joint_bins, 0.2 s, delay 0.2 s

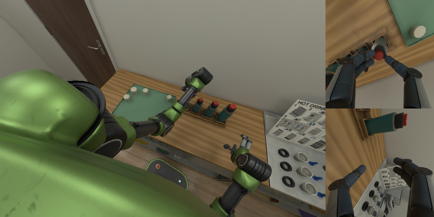R joints 6 -20 143 0 -100 0, 462 -258 192, 89 -8 -46, 46 -5 89, 62, tips 0 -40 146, 12 39 147, -12 39 147. L joints -15 31 90 -39 -107 -119, 633 135 188, -1 -3 -100, 47 88 -4, 23, tips 0 21 145, 12 -19 147, -12 -20 146. Torso joints 628. Base. Head 31 58. Camera 93 35 820, 46 27 -84, 51 -86 0

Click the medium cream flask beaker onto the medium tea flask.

128 128 128 128 128 128 126 128 128 128 128 128 128 128 128 128 146 115 146 134 133 113 155 128 130 128 128 125 128 128 125 128 128 128 128 128 128 128
